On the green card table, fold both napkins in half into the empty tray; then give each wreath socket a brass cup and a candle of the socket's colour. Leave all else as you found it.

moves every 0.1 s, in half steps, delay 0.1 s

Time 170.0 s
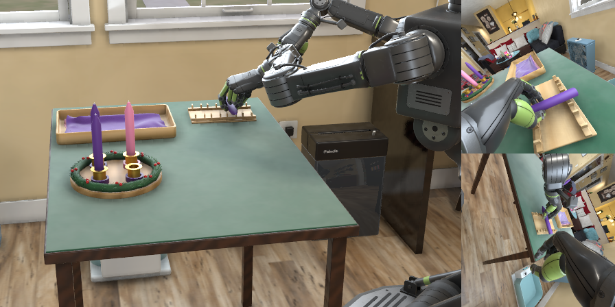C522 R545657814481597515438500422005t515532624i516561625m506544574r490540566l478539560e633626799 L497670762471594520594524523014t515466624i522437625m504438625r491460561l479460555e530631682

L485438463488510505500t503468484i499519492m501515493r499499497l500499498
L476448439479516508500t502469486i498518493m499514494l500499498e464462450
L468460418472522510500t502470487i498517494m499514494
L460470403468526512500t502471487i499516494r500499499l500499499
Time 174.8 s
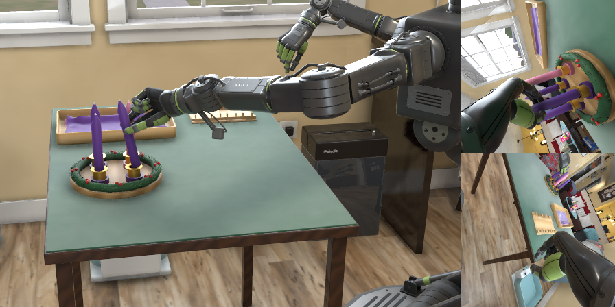C522 R545657813481597515438500422005t515532624i516561625m506544574r490540566l478539560e632626799 L440646643414545475528499404015t515467624i524438625m507437625r490457556l478458551e543605585

L497500500
L496500502
L499500502500500503500
L508500499499500510500t504472488
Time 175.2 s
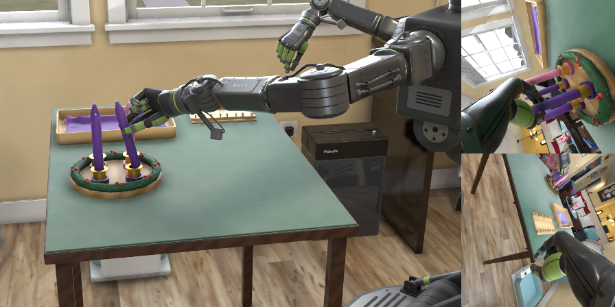C522 R545657813481597515438500422005t515532624i516561625m506544574r490540566l478539560e632626799 L439646643414545475528499404015t514467624i524438625m507437625r490457556l478458551e542605585

L517500499501500514500
L520500499501500517500
L520502499501500517500
L520502499501502517500
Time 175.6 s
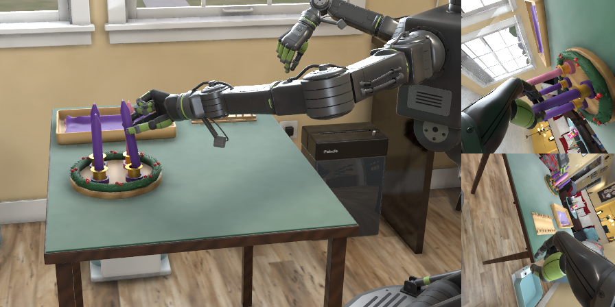C522 R545657813481597515438500422005t515532624i516561625m506544574r490540566l478539560e632626799 L441646643410536475528503404015t514467624i524438625m507437625r490457556l478458551e544605584

L517502499501502514500
L511502499501500508500
hold
hold
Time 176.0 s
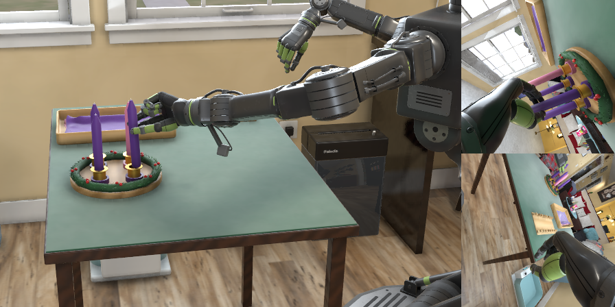C522 R545657813481597515438500422005t515532624i516561625m506544574r490540566l478539560e632626799 L444646643407528476527506404015t514467624i524438625m507437625r490457556l478458551e546605582

hold
L503494500t506472488
L500492500500500497500
L496490499499500492500
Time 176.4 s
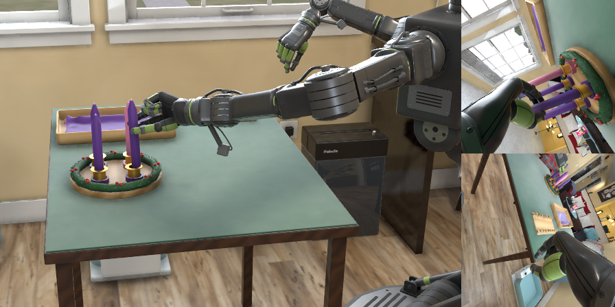C522 R545657813481597515438500422005t515532624i516561625m506544574r490540566l478539560e632626799 L444646643407528476527506404015t515467624i524438625m507437625r490457556l478458551e546605582

L494486500499500486500
L496484502499500483500
L493486502499500480500
L492490501499500483500t502472488
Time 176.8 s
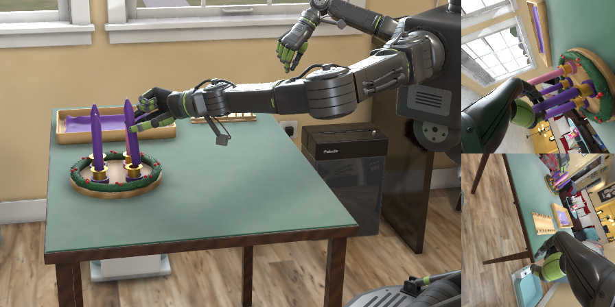C522 R545657813481597515438500422005t515532624i516561625m506544574r490540566l478539560e632626799 L442644642411538475528502404015t517468624i524438625m507438625r490457556l478458551e545605583

L496494502499500489500
L500494500500500494500
hold
hold
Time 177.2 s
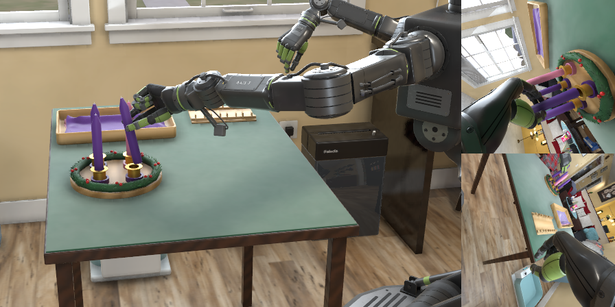C522 R545657813481597515438500422005t515532624i516561625m506544574r490540566l478539560e632626799 L441644643414545475527499404015t516468624i524438625m507438625r490457556l478458551e544605584

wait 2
L501498498
L498500499
L497502497
L497504497
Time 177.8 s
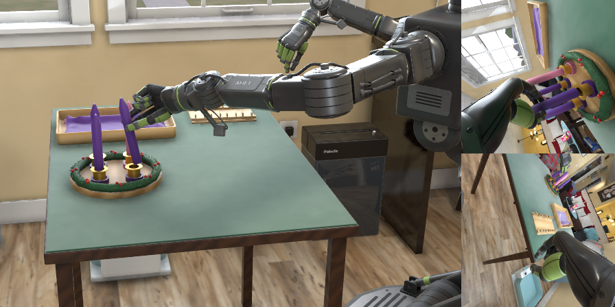C522 R545657813481597515438500422005t515532624i516561625m506544574r490540566l478539560e632626799 L440644642414545475527499404015t516468624i524438625m507438625r490457556l478458551e544605584

L498504499
L502504501
L503504503
hold
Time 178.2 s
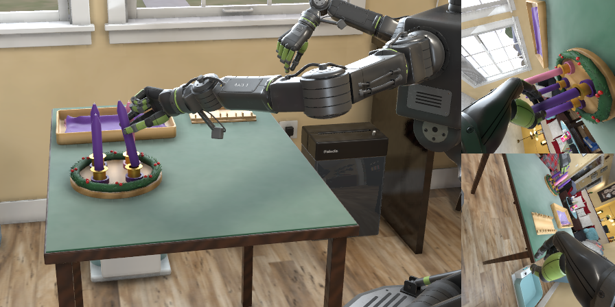C522 R545657813481597515438500422005t515532624i516561625m506544574r490540566l478539560e632626799 L440645642414545475527499404015t516468624i524438625m507438625r490457556l478458551e543605584

L503500500
hold
L501500498
L498500499
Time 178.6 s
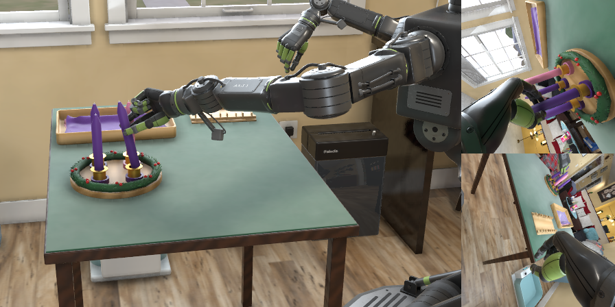C522 R545657813481597515438500422005t515532624i516561625m506544574r490540566l478539560e632626799 L440646642414545475527499404015t516468624i524438625m507438625r490457556l478458551e543605584

L497500500
L496498502
L500498500499500504500
L511498499499500510500
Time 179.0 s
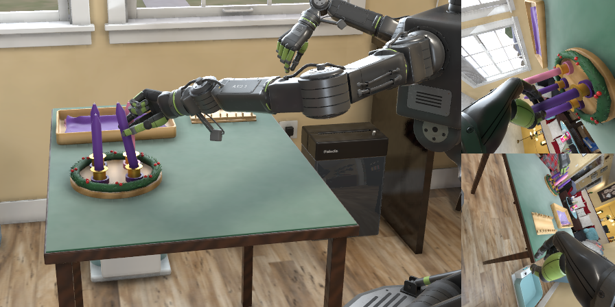C522 R545657813481597515438500422005t515532624i516561625m506544574r490540566l478539560e632626799 L438647642414545475527499404015t516467624i524438625m507437625r490457556l478458551e542605585

L520500499500500516500
L521500500500500518500
L520502502500500518500
L518502500501500517500
